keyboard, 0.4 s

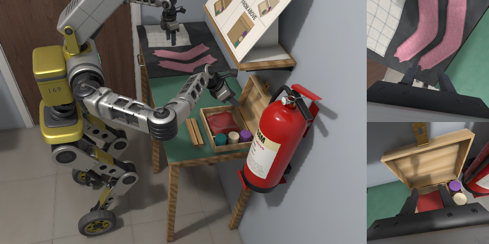R 257 823 932, 69 70 16, 22 0 -98, 50. L -13 849 1389, 8 100 4, 47 0 -88, 49. Base. Camera 991, 4 72 69, 100 -6 0

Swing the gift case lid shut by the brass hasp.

R> d42 r48 w1 i3 l16
